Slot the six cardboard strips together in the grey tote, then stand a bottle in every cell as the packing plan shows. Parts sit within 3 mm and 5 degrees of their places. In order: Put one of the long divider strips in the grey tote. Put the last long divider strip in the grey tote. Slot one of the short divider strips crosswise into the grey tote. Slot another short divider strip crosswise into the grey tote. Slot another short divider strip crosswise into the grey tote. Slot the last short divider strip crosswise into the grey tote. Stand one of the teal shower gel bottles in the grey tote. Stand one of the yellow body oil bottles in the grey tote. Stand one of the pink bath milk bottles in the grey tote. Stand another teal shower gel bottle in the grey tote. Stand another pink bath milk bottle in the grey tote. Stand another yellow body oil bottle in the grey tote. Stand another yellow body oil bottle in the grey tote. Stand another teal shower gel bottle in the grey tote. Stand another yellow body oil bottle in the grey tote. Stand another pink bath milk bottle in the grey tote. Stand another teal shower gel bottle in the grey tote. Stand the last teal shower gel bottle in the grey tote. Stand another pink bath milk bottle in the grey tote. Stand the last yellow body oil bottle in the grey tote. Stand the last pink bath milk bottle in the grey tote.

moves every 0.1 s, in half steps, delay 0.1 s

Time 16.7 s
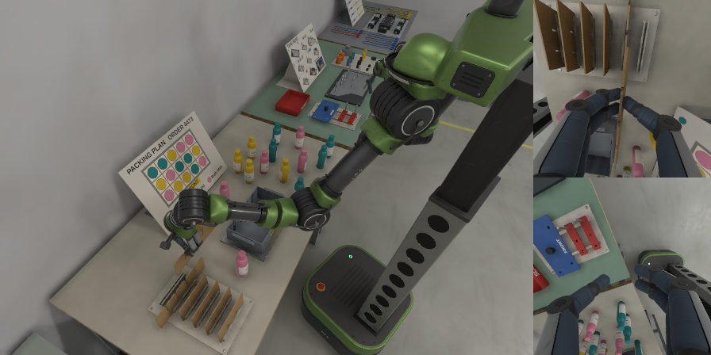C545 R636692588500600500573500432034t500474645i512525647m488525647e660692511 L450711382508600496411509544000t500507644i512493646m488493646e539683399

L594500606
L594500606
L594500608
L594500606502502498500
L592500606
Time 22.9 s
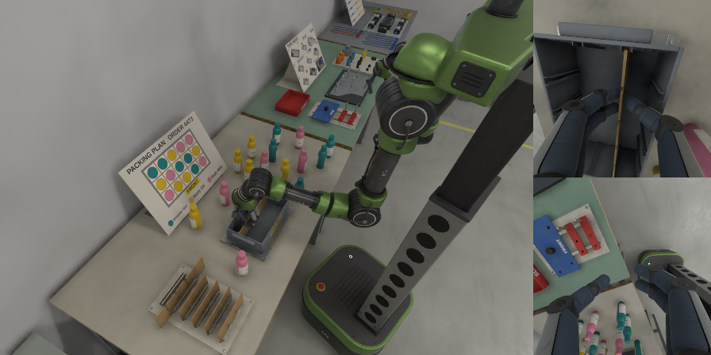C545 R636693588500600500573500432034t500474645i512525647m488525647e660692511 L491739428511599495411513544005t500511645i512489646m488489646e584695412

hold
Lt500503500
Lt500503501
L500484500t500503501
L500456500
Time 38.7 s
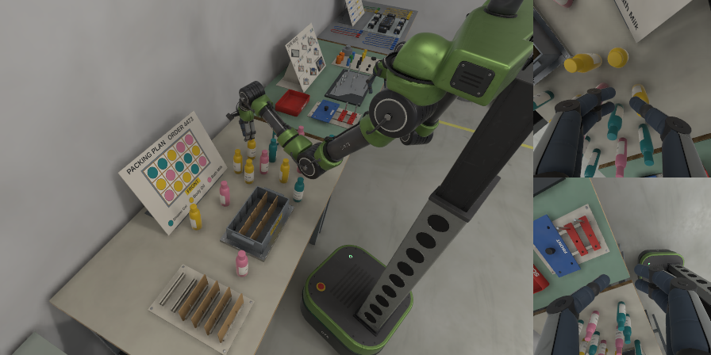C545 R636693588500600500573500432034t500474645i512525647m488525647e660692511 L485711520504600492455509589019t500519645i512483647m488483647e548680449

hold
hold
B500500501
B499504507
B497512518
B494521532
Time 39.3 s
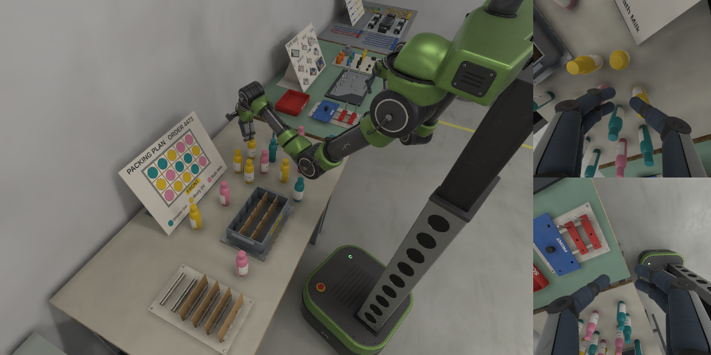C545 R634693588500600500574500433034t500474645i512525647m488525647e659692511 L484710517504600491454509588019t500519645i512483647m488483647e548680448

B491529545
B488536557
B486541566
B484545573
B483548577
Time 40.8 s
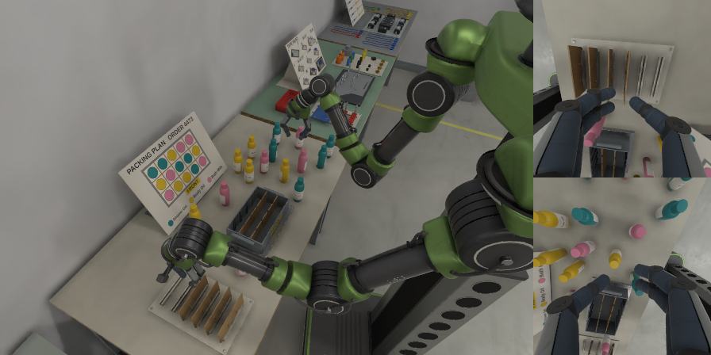C545 R534692500500600500599500489034t500474645i512525647m488525647e598692453 L452711356508600496411509545019t500519645i512483647m488483647e544680337

hold
hold
hold
hold
L503516494
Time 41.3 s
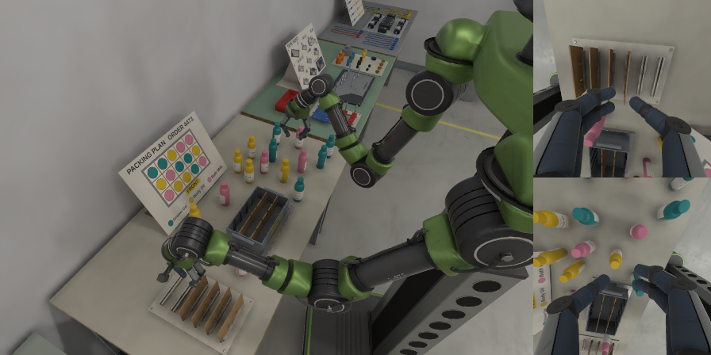C545 R534693502500600500599500489034t500474645i512525647m488525647e598692453 L452710357508600495411509545019t500519645i512483647m488483647e545680336

L503536496
L502560498
L500572498
L500568498
L502556498
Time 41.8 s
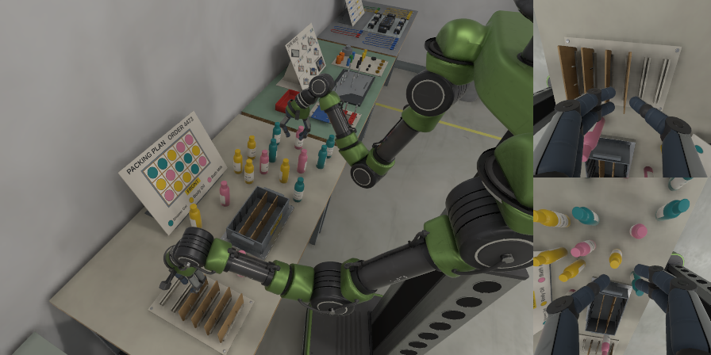C545 R534693501500600500599500489034t500474645i512525647m488525647e598692452 L452721356509600495411510545019t500519645i512483647m488483647e546681336

L502532498502500502500
hold
L502502498
hold
hold
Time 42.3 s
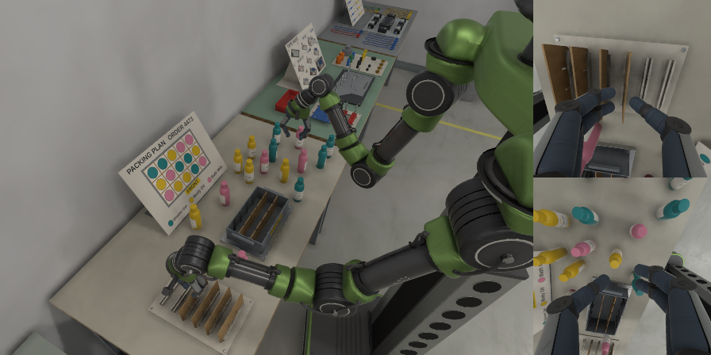C545 R534693501500600500599500489034t500474645i512525647m488525647e598692452 L452727356508600496411509545019t500519645i512483647m488483647e548682336

L502522502500498500500
L501544504
L503562505
L502558502t500497500i500503500m500502500
L504540499500500500500t500496499i500503499m500504499
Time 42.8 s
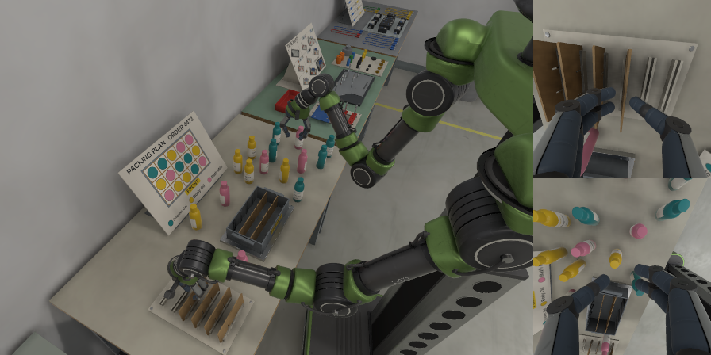C545 R534693501500600500599500489034t500474645i512525647m488525647e598692452 L452734357508600496411509544019t500519645i512483647m488483647e549682336

Lt500497500i500502500m500502500
L505504497t500496499i500503499m500504499
Lt500501500i500499500m500500501
Lt500501500i500500501m500499500
Lt500497501i500503501m500503500
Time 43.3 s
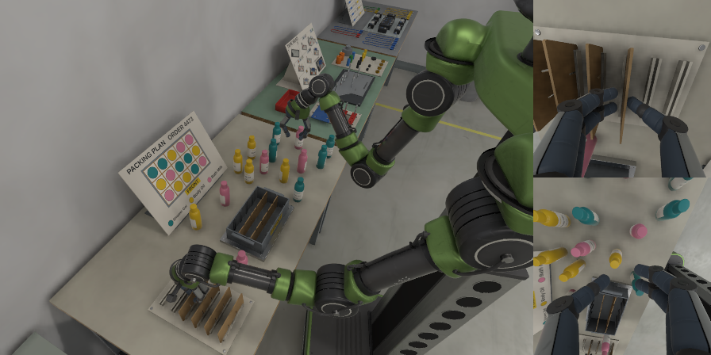C545 R534693501500600500599500489034t500474645i512525647m488525647e598692452 L453738357508600496411509544012t500515645i512485646m488486647e549682336

Lm500505500
L502498500t500496500i500506500m500505500
Lt500495500i500506500m500505500
Lt500495500i500506500m500505500
Lt500495500i500505500m500505500
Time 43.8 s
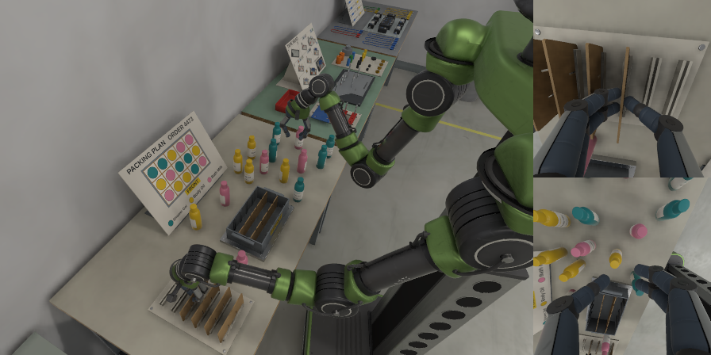C545 R534693501500600500599500489034t500474645i512525647m488525647e598692452 L453738357508600496411509544001t500510646i512491647m488491647e549682336

Lt500497498i500503498m500503498
Lt500492495i500507496m500507496
Lt500486492i500511494m500510494
Lt500486493i500511495m500511495
hold
hold
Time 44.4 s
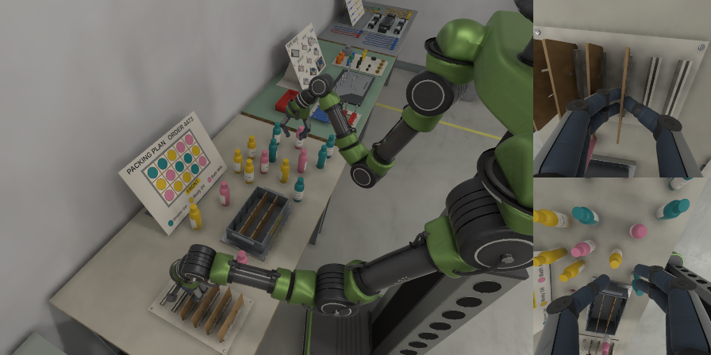C545 R534693501500600500599500489034t500474645i512525647m488525647e598692452 L453738357508600496411509544000t500508645i512493646m488493646e549682336

L502470498
L502440498
L504404503500502500500
L509390509500506500500
L522398533500516500500
L536422560500528498500
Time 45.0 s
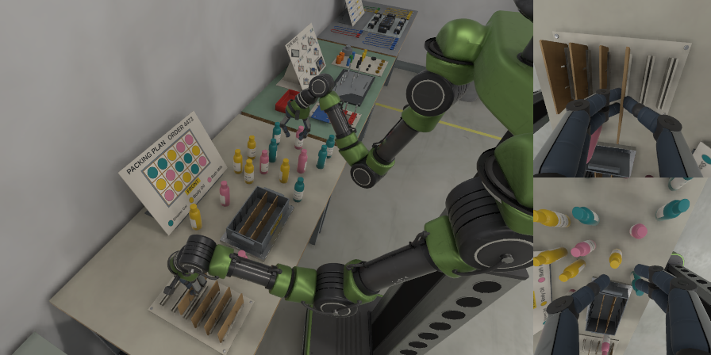C545 R534693501500600500599500489034t500474645i512525647m488525647e598692452 L453725357508600496411509545000t500508644i512493646m488493646e548682336

L551454582500538498500
L556478591500544498500
L558494593500544500500
L558498593500546500500
L560500593500546498500
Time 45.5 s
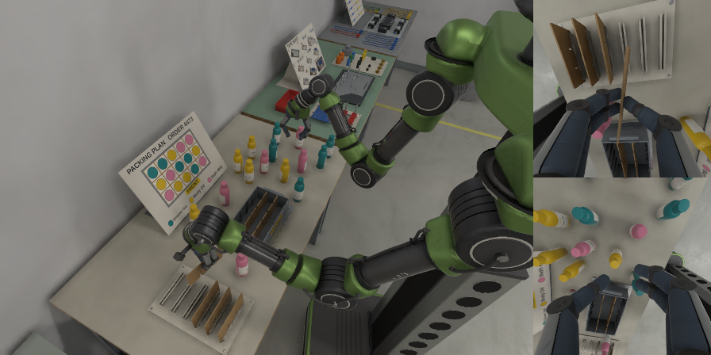C545 R534693501500600500599500489034t500474645i512525647m488525647e598692452 L462714373507600494426509567000t500508644i512493646m488493646e551683341

L560500593500546498500
L558500593500544498500
L558498593500544500500
L558498593500544500500
L558498593500546500500
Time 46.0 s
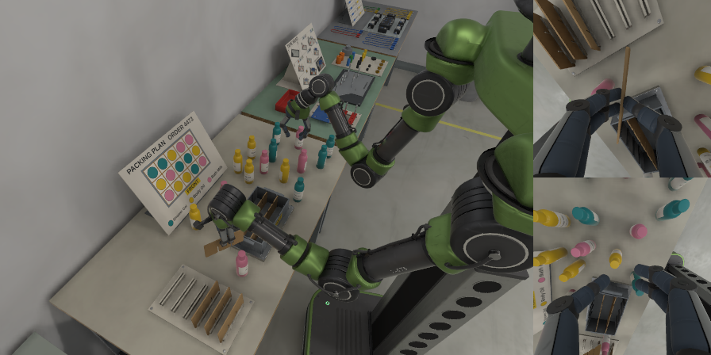C545 R534693501500600500599500489034t500474645i512525647m488525647e598692452 L475715394505599491453510587000t500508644i512493646m488493646e555683347

L558498593502546498500
L558498593502546498500
L560498593502544498500
L560498593500544500500
L558498593500544500500
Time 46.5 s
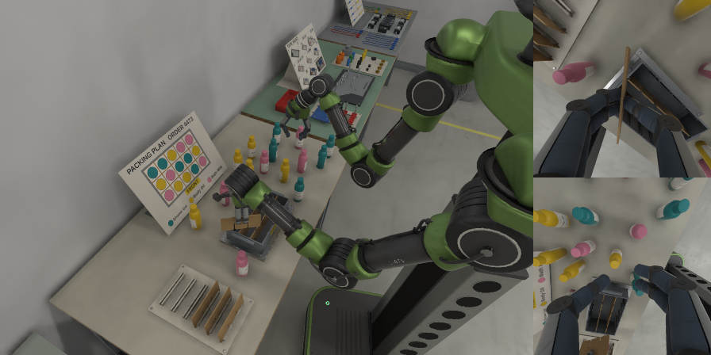C545 R534693501500600500599500489034t500474645i512525647m488525647e598692452 L487715414502599490485510598000t500508644i512493646m488493646e557682355

L558498591500546500500
L558498591500546500500
L558498591502546500500
L558500591502544500500
L558500589502542498500
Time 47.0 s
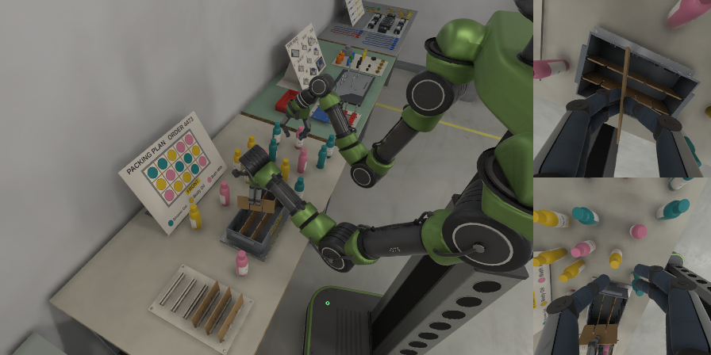C545 R534693501500600500599500489034t500474645i512525647m488525647e598692452 L499715435498599489519511598000t500508644i512493646m488493646e557678365

L550506576500536500500
L540510558500530500500
L524510534
hold
L504500503502502498500
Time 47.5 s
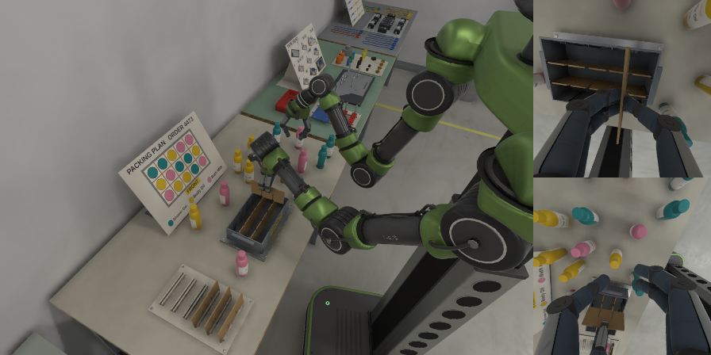C545 R534693502500600500599500489034t500474645i512525647m488525647e598692452 L509716451495599490543511590000t500508644i512493646m488493646e558673374

hold
hold
L505510497503500507500
L507520497505500511500
L508522497504502513500
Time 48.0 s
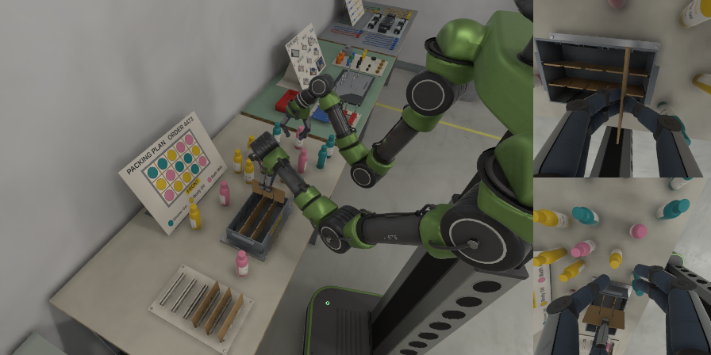C545 R534693501500600500599500489034t500474645i512525647m488525647e598692452 L509717451495599491544510589000t500508644i512493646m488493646e558673374

L505516497
L503512496503500505500
L503512496
L505508497
L507504495500500500500
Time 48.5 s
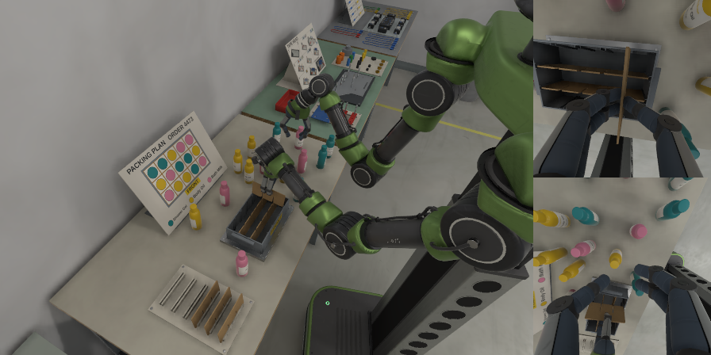C545 R534693501500600500599500489034t500474645i512525647m488525647e598692452 L510721451489599493544510589000t500508644i512493646m488493646e561676372

L503504496497500495500
L498508500495500491500
L494512501495500489500
L496518501497500492500
L498526500
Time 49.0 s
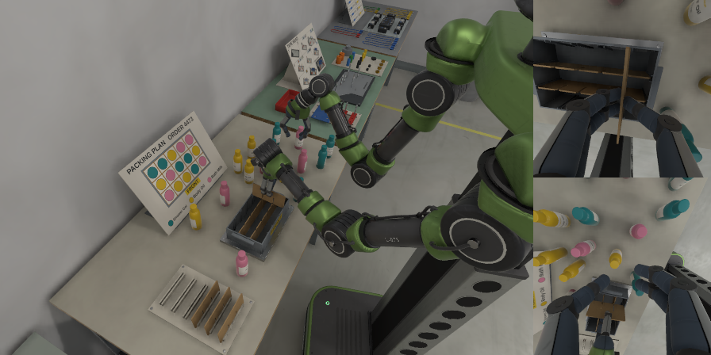C545 R534693501500600500599500489034t500474645i512525647m488525647e598692452 L510723451493599491544511589000t500508644i512493646m488493646e559675373

L500534498
L503542496
L502548498
L502550498
L500546498
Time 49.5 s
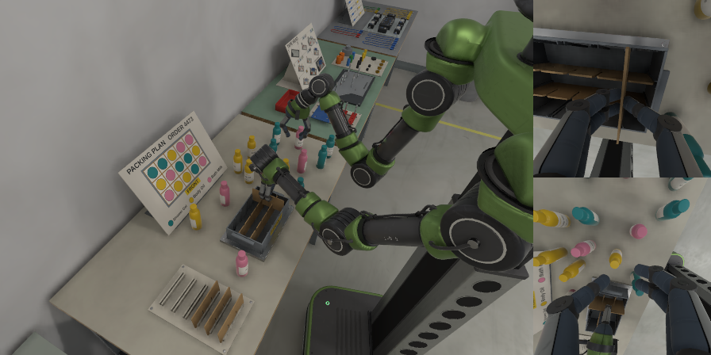C545 R534693501500600500599500489034t500474645i512525647m488525647e598692452 L509731451495599491544510589000t500508644i512493646m488493646e558674373

L500536498
L500526498
L502514498
hold
hold
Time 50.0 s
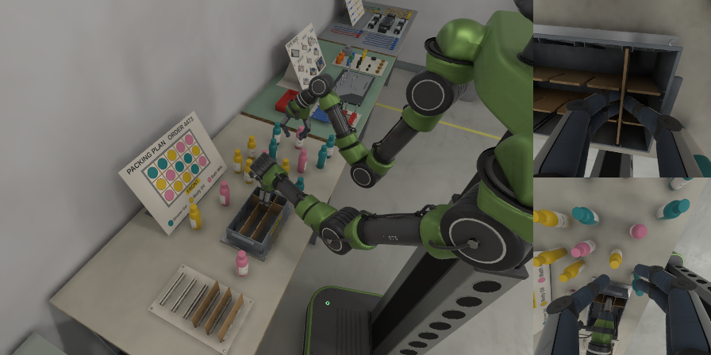C545 R534693501500600500599500489034t500474645i512525647m488525647e598692452 L509739452495599491544510589000t500508644i512493646m488493646e558674374

hold
Lt500494498i500506498m500506498
Lt500501500i500501500m500501500
Lt500501500i500499500m500499500
Lt500502500i500497500m500497500
Lt500503500i500496500m500496500
Lt500508500i500491500m500491500
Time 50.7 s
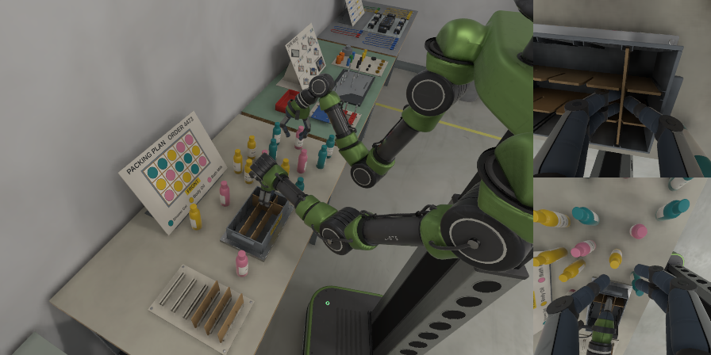C545 R534693501500600500599500489034t500474645i512525647m488525647e598692452 L509739452495599491544510589002t500511645i512491647m488491646e558674374

hold
hold
hold
hold
L500484498
L500454498
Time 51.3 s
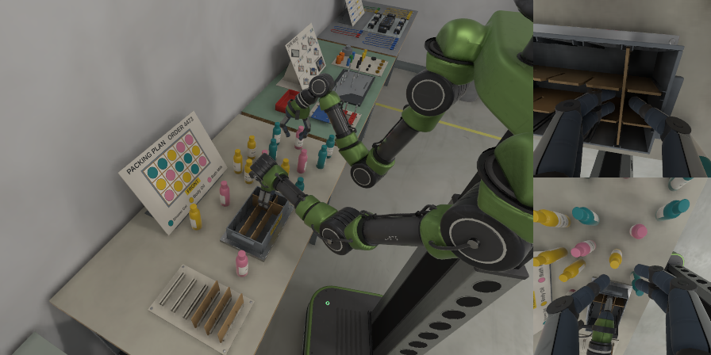C545 R534693501500600500599500489034t500474645i512525647m488525647e598692452 L509739452495599491544510589018t500518645i512483647m488483646e558674374

L495426489500496500500
L486410472500488500500
L469424449500476500500
L454454427500466500500
L440482411498458500500
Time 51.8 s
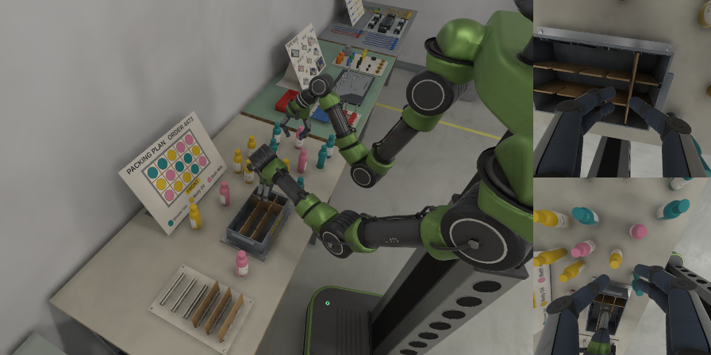C545 R534693501500600500599500489034t500474645i512525647m488525647e598692452 L507726448496599491539510592018t500518645i512483647m488483646e558676371

L437496402498454498500
L435498402500454500500
L435500402500454500500
L435500402500454500500
L437500402500452500500
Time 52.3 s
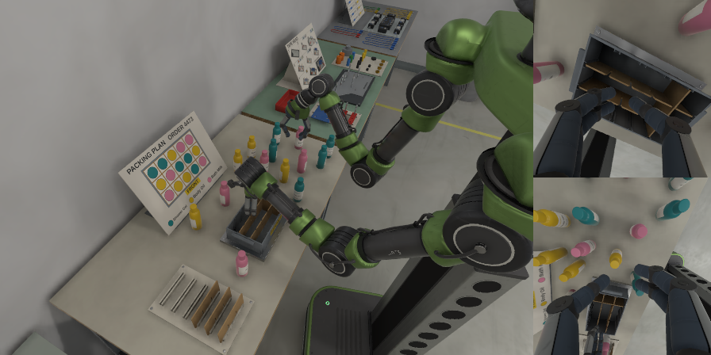C545 R534693501500600500599500489034t500474645i512525647m488525647e598692452 L493723428500600490507510599018t500518645i512483647m488483646e557680361

L437498400500452500500
L440500399500452502500
L442500397500454502500
L448502396500454502500
L454502395500454500500
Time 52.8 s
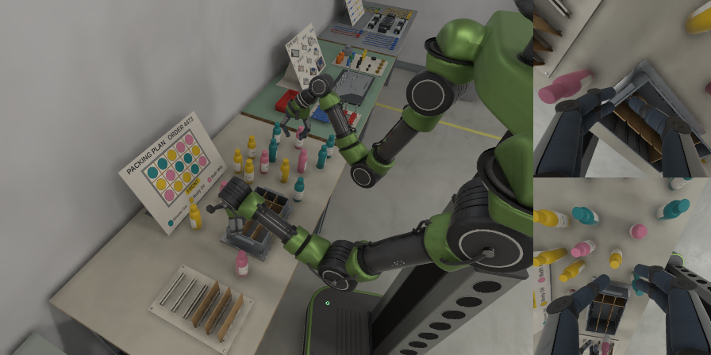C545 R534693501500600500599500489034t500474645i512525647m488525647e598692452 L479724407503600491472510595018t500518645i512483647m488483646e555683351

L459504391500452500500
L463504390500452500500
L468506386500454502500
L474508385500454502500
L474506383500454502500
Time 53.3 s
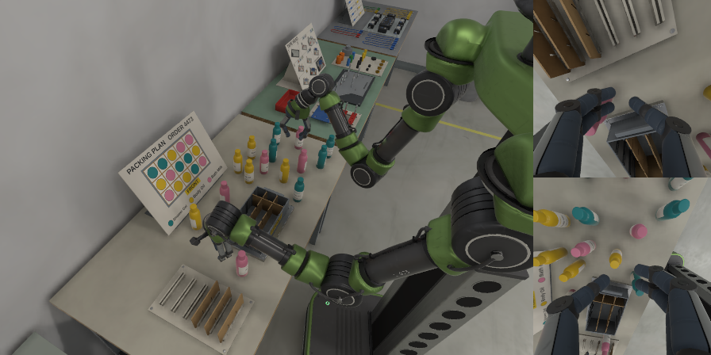C545 R534693501500600500599500489034t500474645i512525647m488525647e598692452 L470725384506600493440509580018t500518645i512483647m488483646e556685343

L474508383498452500500
L474506385498454500500
L477506394498458500500
L480506410500464502500
L487504438500474502500
